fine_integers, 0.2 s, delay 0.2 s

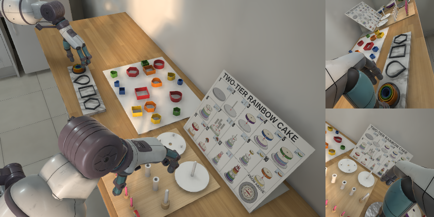R 518 -584 1127, 0 0 -100, 100 0 0, 119, tips 21 -14 152, 30 130 154, 6 130 155. L 621 249 928, 1 -3 -100, -48 88 -3, 59, tips 21 -18 153, 34 -99 155, 9 -96 155. Base. Camera 339 -887 1711, 42 58 -70, 84 -54 6
51798,-58385,112726,22209,22209,4,11900,2132,-1365,15189,2992,12959,15360,576,13025,15451,62092,24889,92844,-7733,30410,-452,5917,2097,-1808,15333,3388,-9895,15462,884,-9636,15452,0,0,0

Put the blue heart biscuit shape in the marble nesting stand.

51794,-58384,112722,22203,22207,13,11900,2125,-1353,15192,2996,12954,15362,572,13023,15453,63890,21750,95410,-12702,28668,-440,5804,2099,-1917,15336,3308,-9759,15465,881,-9671,15460,-8,-2,0
